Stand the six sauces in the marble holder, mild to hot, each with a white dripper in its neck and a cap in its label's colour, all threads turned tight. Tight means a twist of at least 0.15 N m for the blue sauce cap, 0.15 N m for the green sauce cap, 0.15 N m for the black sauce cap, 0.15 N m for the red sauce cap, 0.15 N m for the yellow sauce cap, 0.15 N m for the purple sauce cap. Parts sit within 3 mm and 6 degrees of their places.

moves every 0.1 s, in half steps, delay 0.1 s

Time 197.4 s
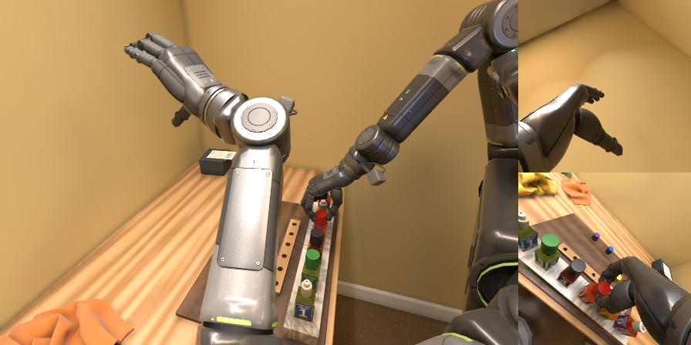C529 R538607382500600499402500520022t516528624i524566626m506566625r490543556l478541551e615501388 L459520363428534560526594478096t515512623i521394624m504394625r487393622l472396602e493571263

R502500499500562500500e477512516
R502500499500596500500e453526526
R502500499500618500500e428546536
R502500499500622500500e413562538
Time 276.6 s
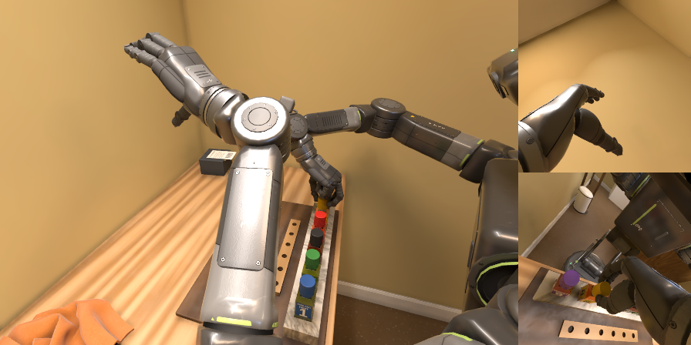C529 R544606398499600500584501446021t515528624i524564625m507565625r490542556l478542551e593560434 L459520363428534560526594478096t515512623i521394624m504394625r487393622l472396602e494570263

hold
R502502499500548500500t502517495i498492498m499492497e526498519
R502502499500598500500t502516496i499493498
R504502502500620500500t502515496m499493497e584496554
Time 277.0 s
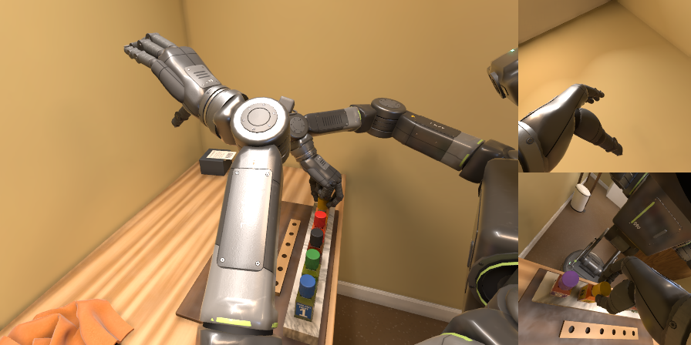C529 R544606398499600500577501437021t515528624i524564625m506565625r490543556l478542551e594559435 L459520363428534560526594478096t515512623i521394624m504394625r487393622l472396602e494570263

R503502501498624501500t502514496
R502502499499624503500m500494498e602484546
R502502499499622503500e602470534
R503502501498618501500t501513496i498494498
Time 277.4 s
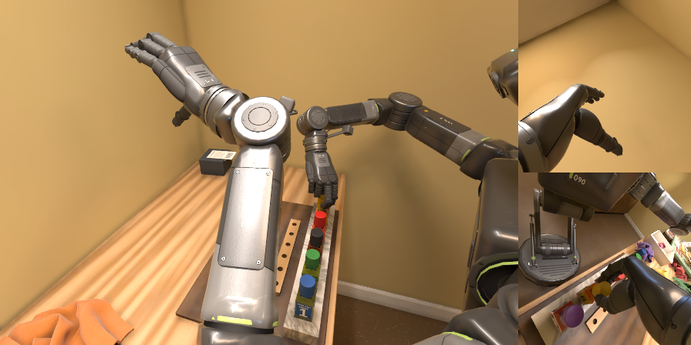C529 R544606398500600501502501400021t516528624i524564625m506565624r490543556l478542551e613558445 L460520363428534560526594478096t515512623i521394624m504394625r487393622l472396602e494570263

R503502501498614501500e580448505
R500500500498600501500t501513497
R502500499499588503500
R502502499499580503500e523416465
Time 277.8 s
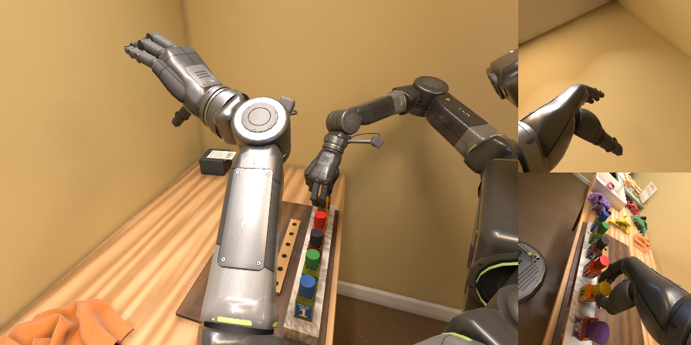C529 R544607398501600502436502423022t516528624i524564625m506565625r490543556l478542551e629547447 L460520363428534560526594478096t515512623i521394624m504394625r487393622l472396602e493571263

R502502499500572500500e505394443
R502500499500566500500
R503500501500564500500
R503502501500564500500e483448452
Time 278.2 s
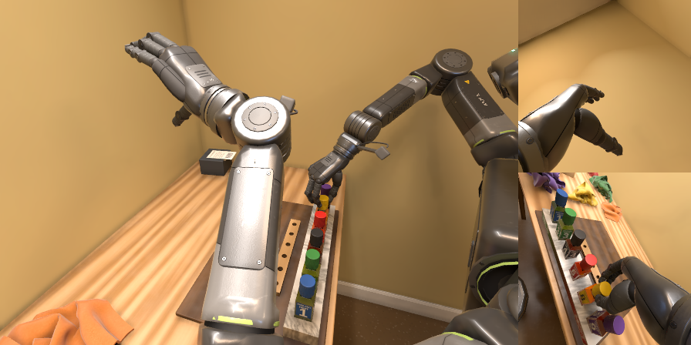C529 R544607398501600501404501473022t515528624i523564625m506565625r490543556l478542551e631528437 L460520363428534560526594478096t515512623i521394624m504394625r487393622l472396602e494571263

R503502501500572500500e476492487
R501502502501582502500e461522509
R501500502501590502500e442518497
R501502502500604500500
